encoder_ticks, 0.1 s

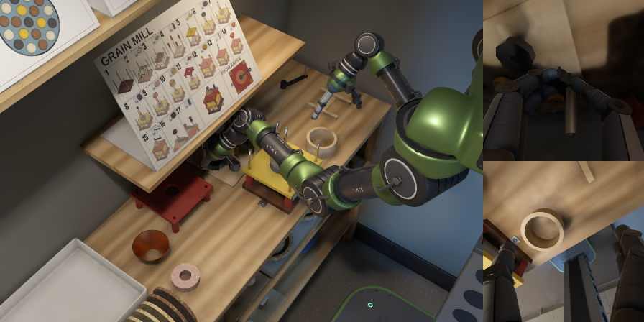R joints 16 3 117 40 -104 119, 477 -263 140, 0 1 -100, -50 -87 -1, 126, tips 0 -75 146, 12 74 146, -12 74 147. L joints -20 29 59 -42 -74 -77, 697 66 31, 30 -11 -95, 36 93 0, 15, tips 0 17 145, 12 -16 146, -12 -14 147. Torso joints 680. Base. Camera -57 991 1427, 38 -53 -76, -81 -59 1
2232,2078,3375,2508,869,3405,126,0,-75,146,12,74,146,-12,74,147,1816,2381,2716,1570,1210,1177,15,0,17,145,12,-16,146,-12,-14,147,680,0,0,2048

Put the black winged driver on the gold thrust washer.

2232,2079,3375,2508,869,3405,126,0,-75,146,12,74,147,-12,74,147,1816,2381,2717,1570,1209,1176,0,0,11,143,12,-11,145,-12,-10,145,680,0,0,2048
